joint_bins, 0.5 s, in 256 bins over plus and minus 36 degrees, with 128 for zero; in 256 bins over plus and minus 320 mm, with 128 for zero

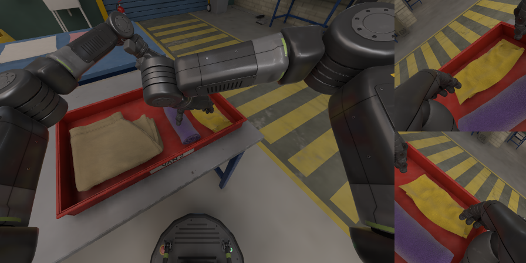R joints 116 5 -100 102 77 -103 142, 470 22 136, 12 11 -99, 69 -72 0, 90, tips 15 -6 124, 21 99 126, 4 99 125, -13 99 122, -28 99 105. L joints 99 25 -84 49 118 -75 -44, 634 125 133, -15 -6 -99, -37 93 0, 91, tips 15 6 124, 21 -99 126, 4 -99 125, -13 -100 122, -27 -98 106. Torso joints 206. Base. Head 0 46. Camera 139 2 482, 60 0 -80, 0 -100 0

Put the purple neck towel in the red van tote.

143 185 134 181 121 151 77 239 128 128 128 128 128 128 128 128 128 128 128 128 128 128 128 148 181 110 216 112 164 214 240 128 128 128 128 128 128 128 128 128 128 128 128 128 128 128 127 128 128 128 128 128
